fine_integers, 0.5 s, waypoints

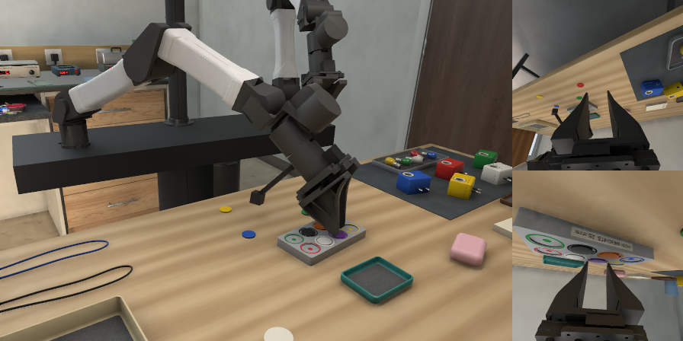R 621 46 830, 63 39 -67, -53 85 0, 31. L 322 229 938, 43 -14 -89, 29 96 -1, 31. Camera 1075 -390 1168, -80 48 -36, 50 87 4
62073,4601,83027,-6382,22278,2837,3090,32201,22866,93823,3958,26494,-1013,3130

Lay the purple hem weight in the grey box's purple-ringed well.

55220,-2457,92123,-6694,23638,2608,3090,32185,22854,93845,3961,26501,-1012,3127
